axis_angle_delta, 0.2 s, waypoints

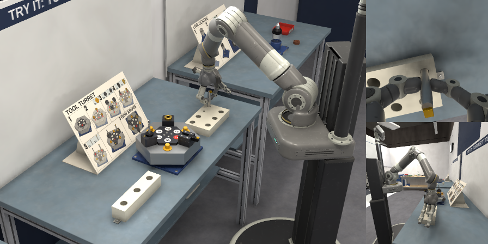R 336 -494 873, -6 -5 -100, -77 -64 7, 10, tips 0 -20 157, 30 120 162, 0 13 159, -30 116 165. Base. Camera 699 1713 2133, -9 -84 -53, -99 10 1

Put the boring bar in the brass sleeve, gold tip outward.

position: 0.0 0.0 1.2; gripper: 0.0; thumb: 0.0 1.2 -0.6; index: 0.0 -0.8 0.6; middle: 0.0 -1.6 -0.9; ring: 0.0 -0.5 0.4
base: 0.0 0.0 0.0
